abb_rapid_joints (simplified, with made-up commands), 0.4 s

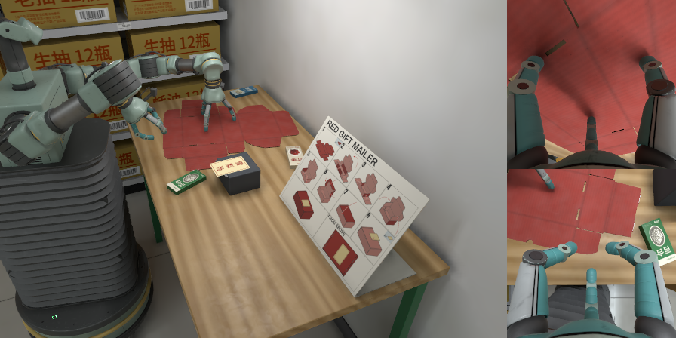R joints 123 15 -103 137 -132 91 27, 408 -9 118, 56 12 -82, -22 -93 -29, 50, tips 0 -33 147, 28 16 146, -28 16 146. L joints 87 26 -76 62 -141 124 -9, 627 217 20, -1 0 -100, 100 -1 -1, 142, tips 0 82 147, 71 -41 147, -71 -41 147. Torso joints 224. Base. Camera 510 -1283 828, 15 80 -58, 98 -18 0
T_ROB_R: MoveAbsJ [123.2,15.3,-103.2,136.9,-131.8,90.7,26.7], v10, fine, tool0;
T_ROB_R: g_MoveTo 49.6;
T_ROB_R: Set_thumb [0.0,-33.0,146.8];
T_ROB_R: Set_index [28.2,16.4,146.3];
T_ROB_R: Set_middle [-28.4,16.4,146.4];
T_ROB_L: MoveAbsJ [87.0,26.0,-76.3,62.1,-141.2,123.6,-8.7], v10, fine, tool0;
T_ROB_L: g_MoveTo 142.1;
T_ROB_L: Set_thumb [0.0,82.0,146.6];
T_ROB_L: Set_index [71.1,-41.0,146.5];
T_ROB_L: Set_middle [-71.1,-41.0,146.5];
Set_torso [223.8];
Set_base [0.0,0.0,0.0];

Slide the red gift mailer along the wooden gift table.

T_ROB_R: MoveAbsJ [123.1,15.4,-103.3,136.7,-131.7,90.6,26.5], v10, fine, tool0;
T_ROB_R: g_MoveTo 50.0;
T_ROB_R: Set_thumb [0.0,-33.3,146.8];
T_ROB_R: Set_index [28.6,16.5,146.4];
T_ROB_R: Set_middle [-28.3,16.7,146.4];
T_ROB_L: MoveAbsJ [85.5,25.9,-76.0,61.9,-141.3,122.1,-8.1], v30, fine, tool0;
Set_base [0.0,0.1,0.0];
